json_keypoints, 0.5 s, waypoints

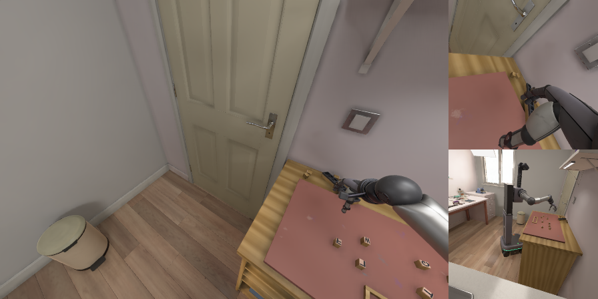R 435 -397 970, -1 0 -100, 96 -27 -1, 71, tips 13 -3 104, 20 80 105, 5 81 105, -8 34 55. Base. Head 0 40. Camera 134 -3 1442, 77 0 -64, 0 -100 0
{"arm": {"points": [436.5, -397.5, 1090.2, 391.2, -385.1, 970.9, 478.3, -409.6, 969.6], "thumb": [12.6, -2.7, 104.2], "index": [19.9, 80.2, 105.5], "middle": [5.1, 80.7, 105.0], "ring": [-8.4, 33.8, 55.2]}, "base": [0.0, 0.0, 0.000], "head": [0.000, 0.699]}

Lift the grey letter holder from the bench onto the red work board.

{"arm": {"points": [518.1, -460.0, 1087.7, 482.8, -429.0, 971.1, 530.3, -486.7, 965.5], "thumb": [12.7, 4.3, 104.3], "index": [19.9, 75.1, 105.4], "middle": [5.1, 74.6, 105.0], "ring": [-8.4, 33.8, 56.2]}, "base": [-0.1, 0.0, 0.000], "head": [0.001, 0.700]}
